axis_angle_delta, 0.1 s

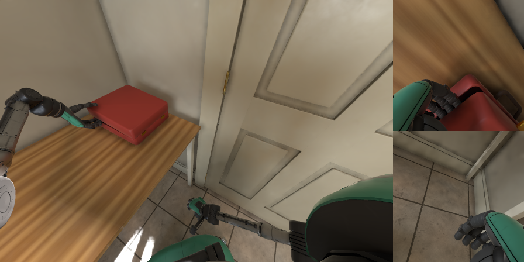R 312 -102 431, -12 4 -99, 92 39 -9, 59, tips 15 10 124, 21 84 126, 4 84 125, -13 85 121, -27 86 109. L 751 268 877, 65 -70 -30, 16 -26 95, 60, tips 15 -9 125, 21 -84 126, 4 -84 126, -13 -85 121, -28 -87 109. Base. Head -17 38. Camera 145 -26 1279, 66 -23 -72, -29 -96 4

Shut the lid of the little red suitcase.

right position: 0.0 0.0 0.0; gripper: 6.0; thumb: 0.0 0.0 0.0; index: 0.0 0.0 0.0; middle: 0.0 0.0 0.0; ring: 0.0 0.0 0.0; little: 0.0 0.1 0.0
left position: -0.3 0.3 0.0; rotation: -0.96 0.29 -0.02 0.5; gripper: 6.0; thumb: 0.0 0.0 0.0; index: 0.0 0.1 -0.1; middle: 0.0 0.0 0.0; ring: 0.0 0.3 0.1; little: 0.0 0.1 0.0
base: 0.0 0.0 0.0
head: 0.1 0.1
